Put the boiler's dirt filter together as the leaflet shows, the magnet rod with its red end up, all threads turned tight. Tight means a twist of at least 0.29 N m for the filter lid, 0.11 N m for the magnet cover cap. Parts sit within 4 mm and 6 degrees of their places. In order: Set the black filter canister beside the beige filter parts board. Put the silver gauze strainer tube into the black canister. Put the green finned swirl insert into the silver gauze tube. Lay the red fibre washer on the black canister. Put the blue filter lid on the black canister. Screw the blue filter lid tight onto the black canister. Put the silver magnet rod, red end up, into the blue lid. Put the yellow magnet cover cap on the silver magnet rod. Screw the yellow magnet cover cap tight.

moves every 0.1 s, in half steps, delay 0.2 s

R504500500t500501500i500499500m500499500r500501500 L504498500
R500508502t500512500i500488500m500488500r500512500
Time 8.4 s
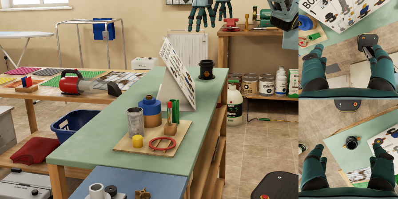C519 R602550715500600500438500422111t519434631i519566631m481566631r481434631e673509739 L557547607500600500562500578112t519566631i519434631m481434631r481566631e614505558

R496520504
R484546508t500511500i500489500m500489500r500511500
R472576514t500501500i500497500m500497500r500503500
R462602518t500510501i500486502m500486502r500514502
R458618522500498502500t500504500i500496500m500496500r500504500e468556498
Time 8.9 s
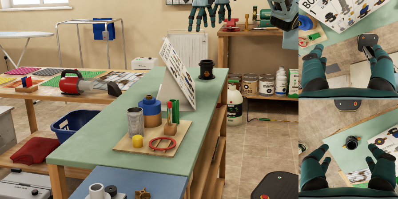C519 R600555716501600500438501422090t519447631i519554632m481554632r481446632e672511739 L557547607500600500562500578112t519566631i519434631m481434631r481566631e614505558

R454628522t500503499i500498499m500498499r500502499e466560492
R454630522t500502499i500497499m500497499r500503499e462564486
R454628522500498502500t500516499i500476498m500476498r500524498e460568478
R456624520t500501500i500499500m500499500r500501500
R462606518t500495500i500506499m500506499r500494499
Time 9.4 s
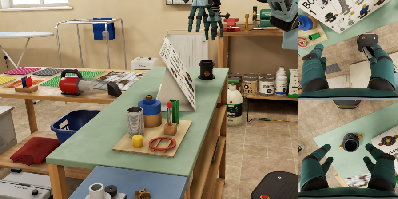C519 R590579720501600500438501421078t519453631i519547632m481547632r481453632e666522738 L557547607500600500562500578112t519566631i519434631m481434631r481566631e614505558

R472580514
R482550510
hold
R500510502
hold
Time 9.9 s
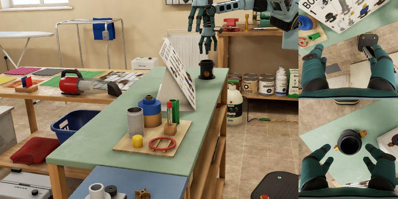C519 R583597723501600500439500421080t519451631i519548631m481548631r481452631e659534733 L556547607500600500562500578112t519566631i519434631m481434631r481566631e614505557

hold
hold
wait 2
R506498500
R506496500
hold
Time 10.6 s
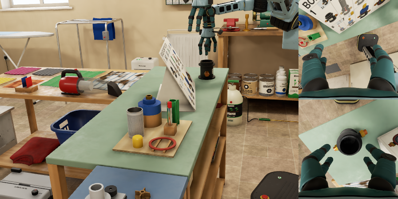C519 R583598723500600500439500421081t519451631i519549631m481549631r481451631e659535733 L557547607500600500562500578112t519566631i519434631m481434631r481566631e614505557

hold
hold
R502508500
R500520500
R498540500
R496556498
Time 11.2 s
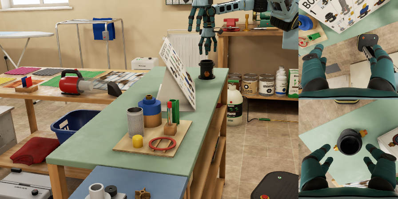C519 R583598723500600500439500421081t519451631i519549631m481549631r481451631e659535733 L557547607500600500562500578112t519566631i519434631m481434631r481566631e614505557

R496564498
R498562498500500502500i500498500m500498500r500502500
R502548500t500505501i500492501m500492501r500508501
R504532500t500504500i500495500m500495500r500505500
R504516500t500511500i500489500m500489500r500511500
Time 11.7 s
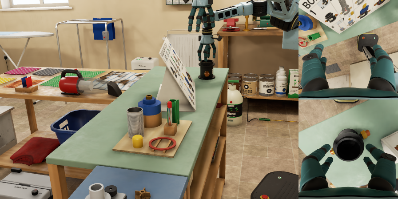C519 R582608723500600500439500421081t519451631i519549631m481549631r481451631e658541731 L557547607500600500562500578112t519566631i519434631m481434631r481566631e614505557

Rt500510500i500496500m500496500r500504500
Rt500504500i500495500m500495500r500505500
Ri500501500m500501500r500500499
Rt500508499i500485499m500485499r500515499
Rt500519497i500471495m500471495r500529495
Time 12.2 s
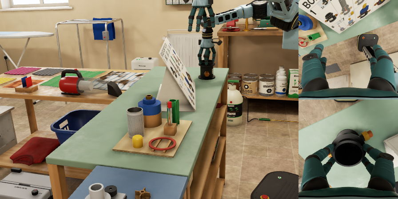C519 R582612723500600500439500421064t519460632i519541631m481541631r481460631e657543731 L557547607500600500562500578112t519566631i519434631m481434631r481566631e614505557

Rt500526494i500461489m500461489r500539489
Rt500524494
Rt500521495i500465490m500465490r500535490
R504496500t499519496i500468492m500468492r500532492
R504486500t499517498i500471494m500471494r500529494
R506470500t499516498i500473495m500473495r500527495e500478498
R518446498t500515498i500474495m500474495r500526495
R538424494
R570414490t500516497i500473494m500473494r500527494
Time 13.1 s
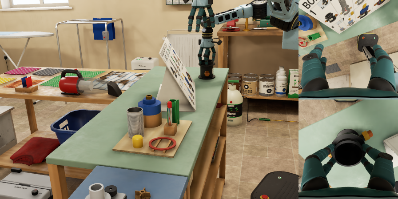C519 R582611723500600500439500421059t519463631i519538631m481539631r481462631e658542731 L556547607501600500562500578112t519566631i519434631m481434631r481566631e614505557

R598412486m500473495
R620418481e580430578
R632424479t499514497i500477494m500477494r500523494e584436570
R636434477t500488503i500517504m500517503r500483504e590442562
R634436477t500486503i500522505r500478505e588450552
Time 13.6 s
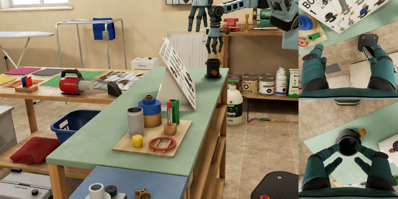C519 R595596721498600500439499421026t519476629i519518628m481519628r481482628e668529744 L557547607501600500562500578112t519566631i519434631m481434631r481566631e614505557

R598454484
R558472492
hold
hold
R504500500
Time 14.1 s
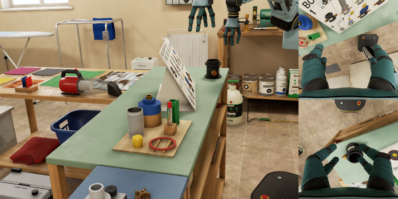C519 R617585717498600501439499421052t519465631i519534631m481534631r481466631e684520754 L557547607500600500562500578112t519566631i519434631m481434631r481566631e614505557

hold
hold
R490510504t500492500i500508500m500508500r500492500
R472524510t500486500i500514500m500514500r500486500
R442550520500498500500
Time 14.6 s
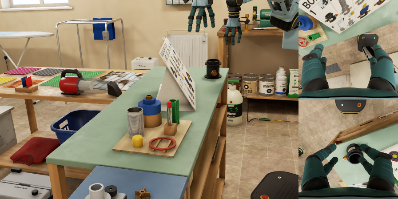C519 R617585717499600500439500421054t519465631i519535631m481536631r481465631e684520754 L557547607500600500562500578112t519566631i519434631m481434631r481566631e614505557

R416570526
R398586532500496502500
R394590532500496502500m500501500e422564446
R412576528
R436556522
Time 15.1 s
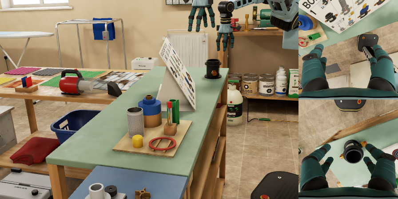C519 R605594721501600499440500420081t519451631i519548631m481549631r481452631e675527750 L557547607500600500562500578112t519566631i519434631m481434631r481566631e614505558

R464532512
R484516506
hold
hold
hold
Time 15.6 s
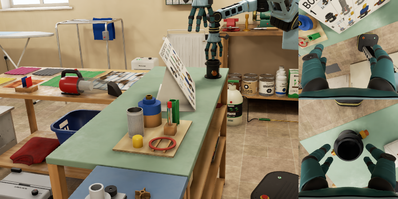C519 R592606725501600499441500419081t519451631i519549631m481549631r481451631e665535742 L557547607500600500562500578112t519566631i519434631m481434631r481566631e614505557

hold
R502506502502500500500
R500514502
R500526502
R500532500t500501500i500499500m500499500r500501500
R502528500t500505500i500493500m500493500r500507500
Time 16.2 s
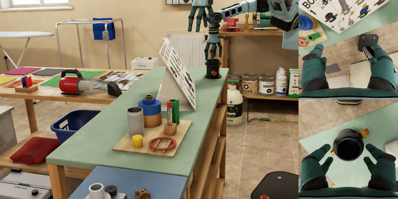C519 R592607725500600500441500419081t519451631i519549631m481549631r481451631e665536742 L557547607500600500562500578112t519566631i519434631m481434631r481566631e614505558

R502520500i500495500m500496500r500505500
Rt500512500i500488500m500489500r500512500
Rt500506500i500493500m500493500r500508500
Rt500514499i500479498m500479498r500521498
Rt500502500i500497500m500498500r500503500
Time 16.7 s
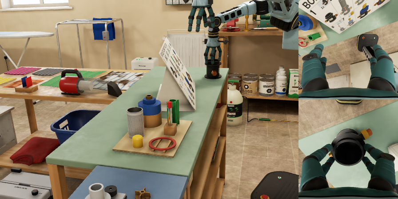C519 R591612725500600500441500419069t519457631i519543631m481544631r481457631e664539741 L557547607500600500562500578112t519566631i519434631m481434631r481566631e614505558

Rt500511499i500483498m500484498r500517498
Rt500521496i500469493m500470493r500531493
Rt500526494i500461489m500462489r500538489
Ri500462489m500464490
Rt499522496i500465491m500466492r500534491
Rt499519497i500469493m500470493r500530493
R502486500t499517497i500471494m500472494r500528494
R506472498i500473495m500474495r500526495
R516444496t499516498r500525495
R534422494i500474495m500475495e526448522
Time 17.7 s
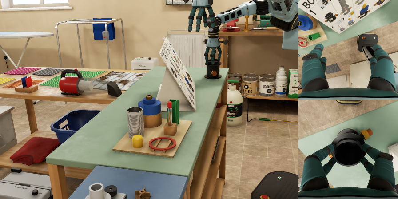C519 R591612725500600500441500419059t519463630i519539631m481538631r481463631e664539741 L557547607500600500562500578112t519566631i519434631m481434631r481566631e614505558

R562402490
R588398484i500473495m500474495
R606398480r500526495
R614402480
R616402479e584444542
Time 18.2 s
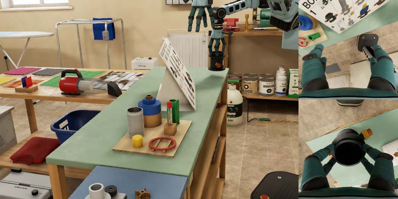C519 R599598724499600501441500419060t519463631i519539631m481539631r481463631e671529747 L556547607501600500562500578112t519566631i519434631m481434631r481566631e614505557

R618404477e586446534
R618402477e586450528
R618404475e586458524
R616406477e584462518
R610412480t500517497i500472494e580468514
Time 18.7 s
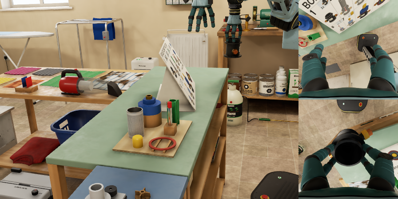C519 R621579719499600501441500419060t519463631i519539631m481539631r481463631e689518756 L557547607501600500562500578112t519566631i519434631m481434631r481566631e614505557

R590428484e566474508
R568446488
R540466492
hold
hold
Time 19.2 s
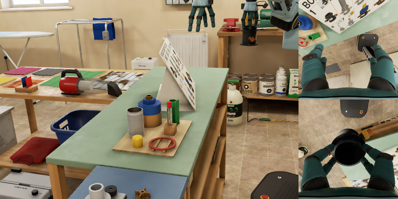C519 R640564715499600501441500419060t519463631i519539631m481539631r481463631e704512758 L557547607500600500562500578112t519566631i519434631m481434631r481566631e614505558

Rt499516498i500473495
R504496500
hold
hold
hold
hold
